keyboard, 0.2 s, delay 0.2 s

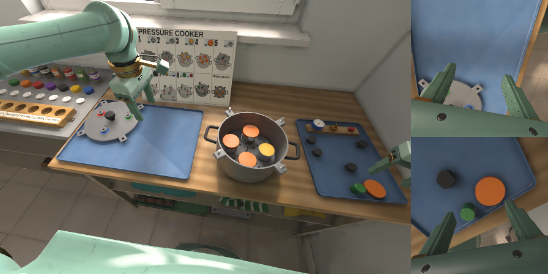R 532 444 181, -1 100 0, 89 1 -46, 71. L -182 342 357, 1 100 1, -26 1 -96, 66. Base. Head 8 54. Camera 1317, 0 81 59, 100 0 0

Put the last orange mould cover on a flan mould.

R> d2 f7 s1
